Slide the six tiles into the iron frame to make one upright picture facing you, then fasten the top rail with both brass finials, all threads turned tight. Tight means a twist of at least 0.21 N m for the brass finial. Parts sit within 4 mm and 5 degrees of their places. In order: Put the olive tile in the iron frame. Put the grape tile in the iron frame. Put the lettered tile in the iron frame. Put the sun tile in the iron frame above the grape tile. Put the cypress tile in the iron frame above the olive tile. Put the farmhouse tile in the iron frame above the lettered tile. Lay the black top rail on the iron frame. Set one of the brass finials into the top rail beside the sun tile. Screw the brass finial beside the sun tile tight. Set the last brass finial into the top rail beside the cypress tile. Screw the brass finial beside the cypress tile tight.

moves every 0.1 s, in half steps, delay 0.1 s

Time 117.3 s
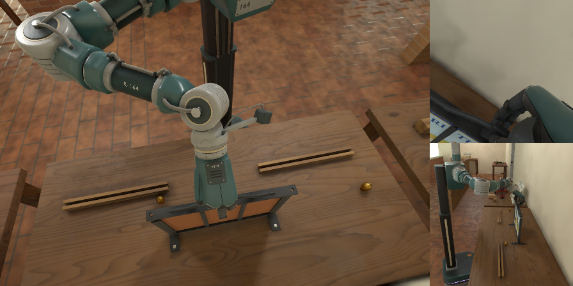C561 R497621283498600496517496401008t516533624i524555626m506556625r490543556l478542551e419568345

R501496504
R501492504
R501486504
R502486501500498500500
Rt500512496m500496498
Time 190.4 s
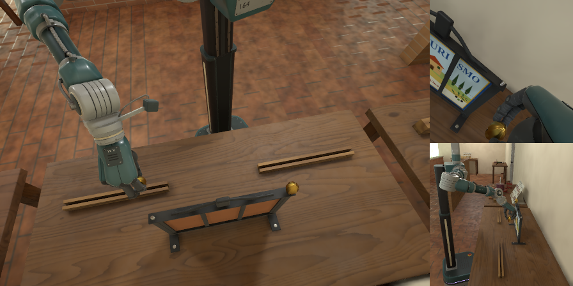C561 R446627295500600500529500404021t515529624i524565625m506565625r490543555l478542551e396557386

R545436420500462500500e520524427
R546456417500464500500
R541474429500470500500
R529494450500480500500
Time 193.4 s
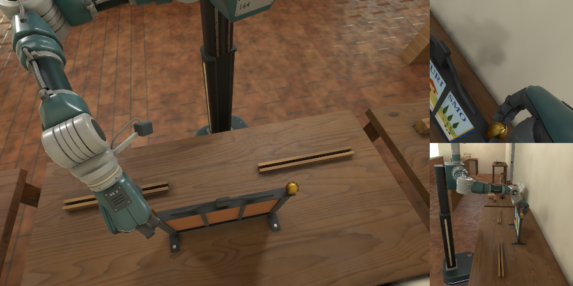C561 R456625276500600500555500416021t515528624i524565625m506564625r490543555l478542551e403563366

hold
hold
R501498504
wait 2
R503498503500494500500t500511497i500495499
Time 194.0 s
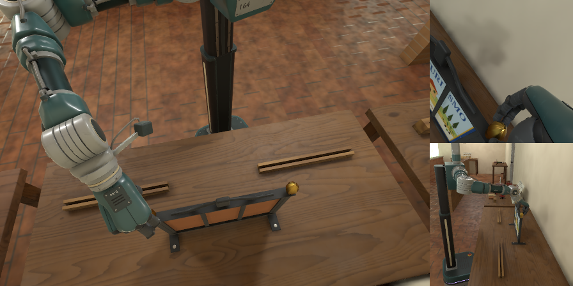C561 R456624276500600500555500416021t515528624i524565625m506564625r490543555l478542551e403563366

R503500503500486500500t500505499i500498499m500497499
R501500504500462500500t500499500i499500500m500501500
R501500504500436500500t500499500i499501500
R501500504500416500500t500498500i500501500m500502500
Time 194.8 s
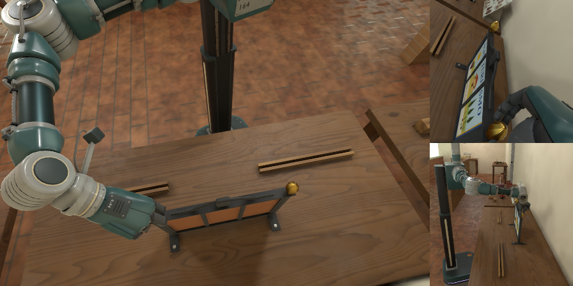C561 R455625276500600500600500496030t515525624i524569626m506569626r490543555l478542551e412567352

R503498503500380500500l500499503e594518404
R501498504500380502500r500498507l501498506
R499496504500380502500r500500504l500500504
R499498504500392502500r500500504l500500502
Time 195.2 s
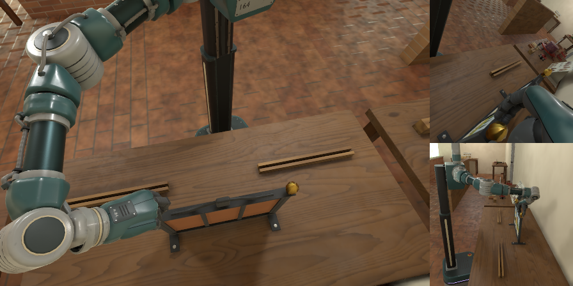C561 R456625276501600500570499571031t515524624i524570626m506570626r490541562l478540556e430570335

R501498504500410502500l500500502e573484454
R499498504501422504500r500500502e559466463
R499496502499426504500e547460472
R499496502500428502500r500499501l500500501
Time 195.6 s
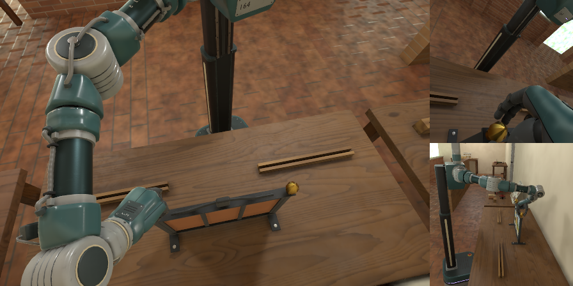C561 R456625276501600500519500598032t515524624i524570626m506570626r490541565l478540558e441564329

R501496504500440502500
R499500504500466502500r500499501
R501500504500488500500l501499501
R499498504500498500500
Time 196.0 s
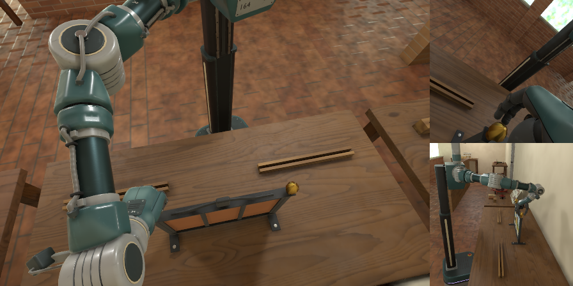C561 R455625275500600500492500600032t515524624i524570626m506570626r490540565l478540559e443562328

Re510494498
hold
R503498503
Rt500501500i500498500m500498500
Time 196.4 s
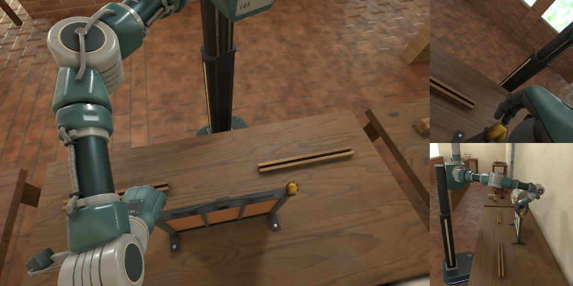C561 R455624275500600501491499600032t515524624i524570626m506570626r490540566l479539559e444561328

R503504503500502500500t500505500i500494500m500494500
R503508503500504500500
R501508504500504500500t500504500i500494500m500494500
R501502504498504500500t500499500i500494500m500499500
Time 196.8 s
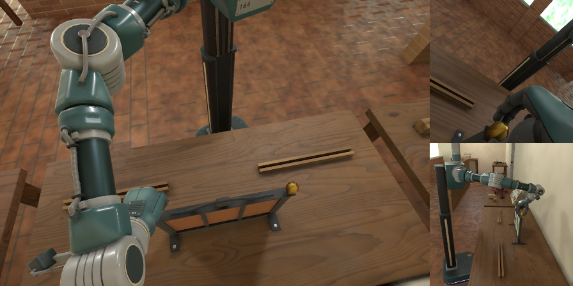C561 R456626275500600501493499600023t515527625i524565626m506566626r490540566l479539559e444562327

R501500504498508500500t500504499i500498499m500497498
R501500504500516500500t501510497i499497498m500495497r500500498l500500498
R501500504500536500500t501515496i499495498m500492497r500500497
R501498506500560500500t501510498i499496499m500494498l501500497
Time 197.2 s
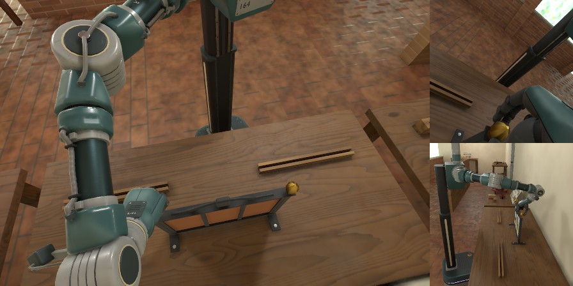C561 R456626275500600501501499600022t515528624i524564625m507566625r490540565l479539558e444562327

R501498506498586500500r500500497e470508513
R501500506498602500500r500500497l501501497
R503500505498610500500
R503500505498610500500t501511497i499495499m499493498r500500497l500500498e416500553
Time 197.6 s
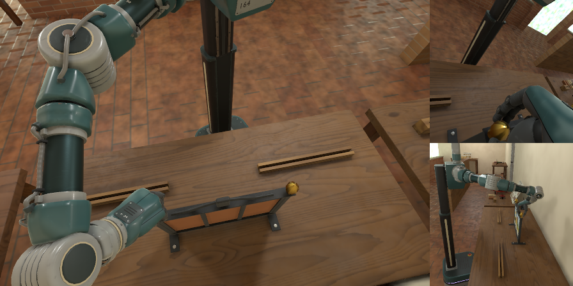C561 R456626276500600500558500581021t515528624i524564625m507566625r491540561l479540555e437564331

R503500503498610500500t502513496i499494498l500500498
R503500503498612499500m499492497r499500497l500500498
R502500501498612499500r499501498l500501498
R500500502498612499500m500493498
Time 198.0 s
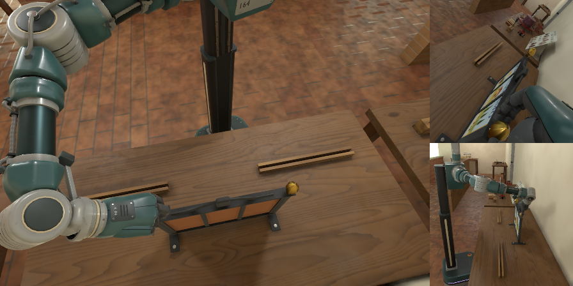C561 R456626276500600500600500508021t516528624i524563625m506565625r490540558l479540552e415563348

R502500501498608500500t500513497l500501499
R502500501498602500500r500501499
R502500501498594499500e464508558
R500500502498588499500
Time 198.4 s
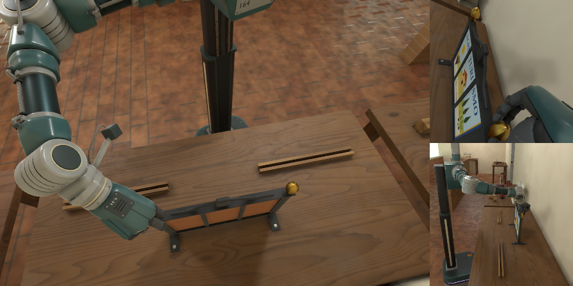C561 R456626276500600500581500441021t516528624i524563625m506565625r490541557l478541551e405564362

R500500502500582500500t500514496r500502499l500501499
R502500501500580500500
R502500500498580500500
R500498500498582500500
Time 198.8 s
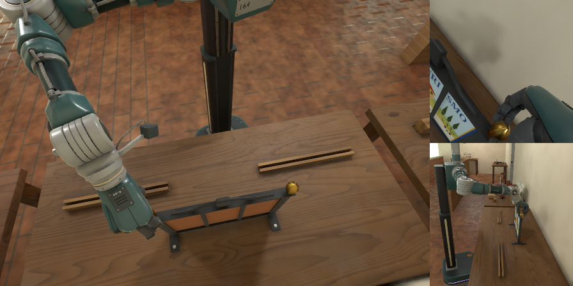C561 R456626276500600500537500407021t515528624i524563625m506565625r490543556l478542551e403564367

R500498500498586500500
R500498500498590500500
R500498500498596500500
R500498500500604500500
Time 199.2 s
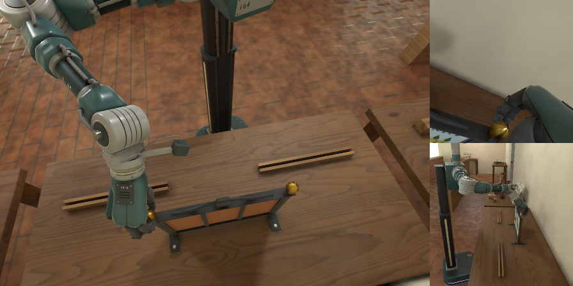C561 R456626276500600500485500401021t515528624i524563625m506565625r490543556l478542551e404564363

R500498500500610500500
R498498500500612502500
R498496500500612502500
R499496502500614502500
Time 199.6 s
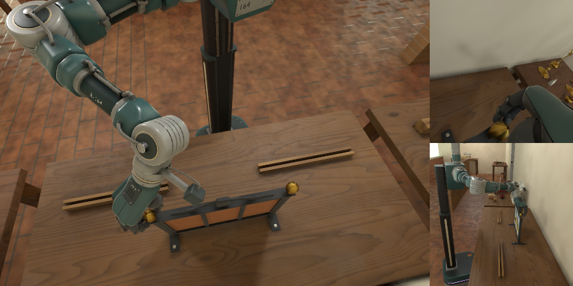C561 R456626275500600500416500446021t515528624i524563625m506565625r490543556l478542551e417567346

R499498502500614500500
R499498504500612500500
R499496504500612500500e570474447
R499496504500612502500e570462450
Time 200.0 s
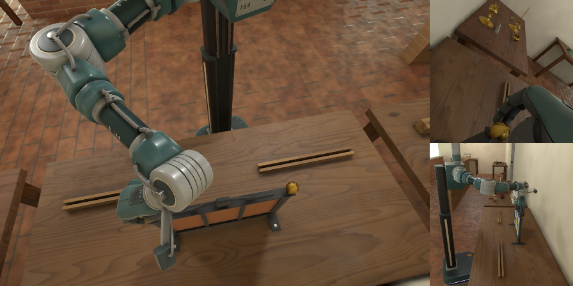C561 R456626275500600500402500521021t515528624i524563625m506565625r490543556l478542551e431567335

R499496504500604502500e561468461
R499498506500590500500
R501496504500562498500
R501496504500530498500
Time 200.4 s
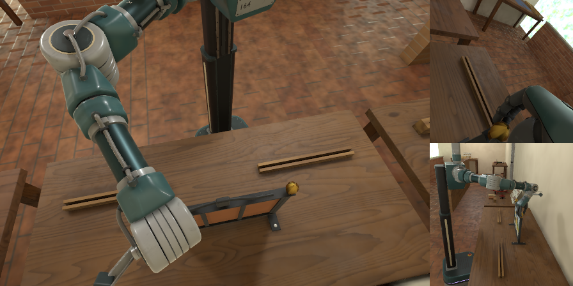C561 R455626275499600500433499574021t514528624i524562625m506565626r490543556l478542551e440564329

Rt503512497i499497499m500494497
R501496504500502500500t503510498i499498500m500495498
hold
Re506490499
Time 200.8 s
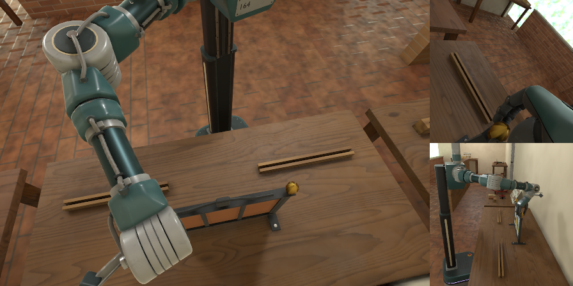C561 R456626275500600500436499577021t515528624i523563625m506565626r490543556l478542551e440563329

hold
hold
R501498506500494500500t501507498m500496498
R501498506500486500500t500502500i500499500m500498500
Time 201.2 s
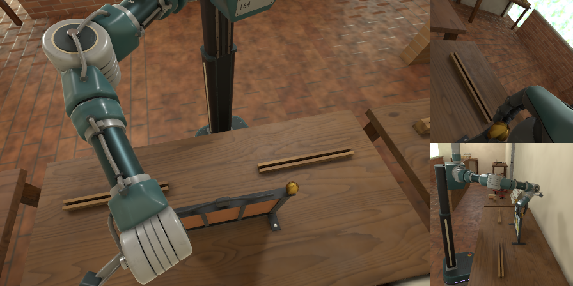C561 R456626275500600500435499576022t516528624i523563625m506565626r490543556l478542551e440563329

R501498504500462500500t500499500i500501500m500501500
R501498504500436500500t499499500i500502500m500502500e484470512
R501498504500410500500t499499500i500502500m500503500
R501496504500396500500t499498500i500503500m500503500
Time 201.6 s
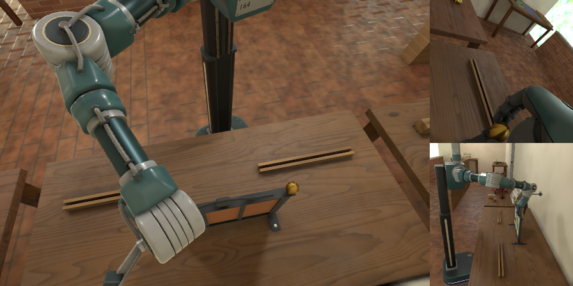C561 R456626275500600500410500544026t516526625i524565625m506567626r490543556l478542551e436558332

R501498504500390500500t500497500i500504500m500504500
R502498501500390500500t500497500i500503500
R503500503502388500500i500503500r500499501l500499501
R503500503502388500500t500500499m500500499r500499502
